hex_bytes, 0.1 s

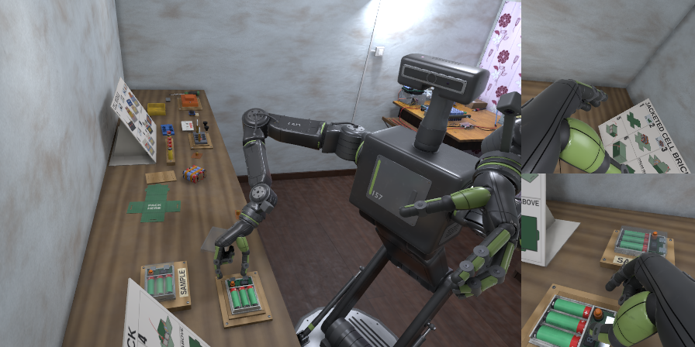R -19 693 648, 13 81 -58, -97 -1 -24, 30, tips 15 16 125, 15 79 126, 6 43 73, -10 41 65, -22 39 59. L 248 281 335, -87 48 -14, -21 -10 97, 96, tips 15 12 123, 21 -106 124, 4 -106 125, -13 -107 122, -28 -104 102. Base. Camera 755, 4 51 86, 100 -8 0

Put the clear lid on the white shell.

7BE80D7437CD75E85A63880080080080080080080080380D800800800800800800800800800800800800000800800800800800800800800800800800800800800800800800800
